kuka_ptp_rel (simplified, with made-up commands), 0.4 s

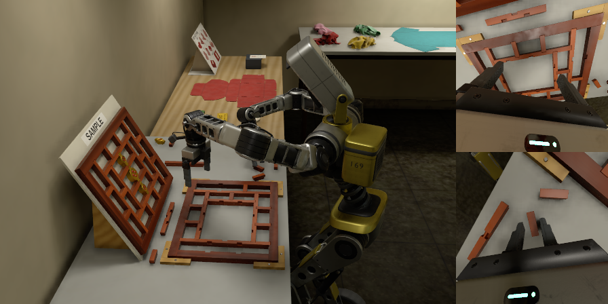R joints 82 26 -86 96 -76 93 -93, 374 -49 39, -33 10 -94, 29 96 0, 32. L joints -27 125 30 101 120 -83 26, 413 351 179, 0 0 -100, 0 -100 0, 110. Torso joints 350. Base. Camera -379 1510 1028, 44 -76 -48, -87 -49 -2

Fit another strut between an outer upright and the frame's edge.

R: PTP_REL {A1 -1.86, A2 -0.12, A3 -1.11, A4 -0.50, A5 -1.89, A6 -1.60, A7 -0.85}
